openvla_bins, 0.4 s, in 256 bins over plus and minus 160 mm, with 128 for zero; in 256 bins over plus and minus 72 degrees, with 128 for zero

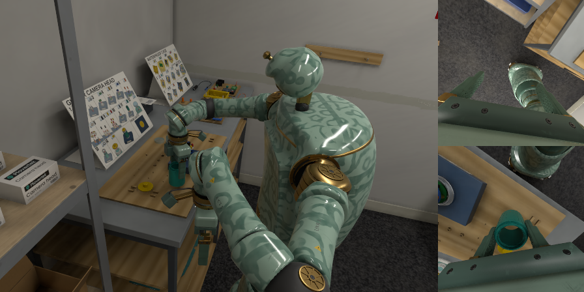R -149 87 1109, -8 86 51, 50 48 -73, 58. L -36 224 741, -8 86 50, -1 -50 87, 110. Base. Camera 1586, 8 -86 -50

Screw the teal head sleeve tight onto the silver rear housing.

138 61 139 130 104 114 111 128 128 128 128 128 128 255 128 128 128
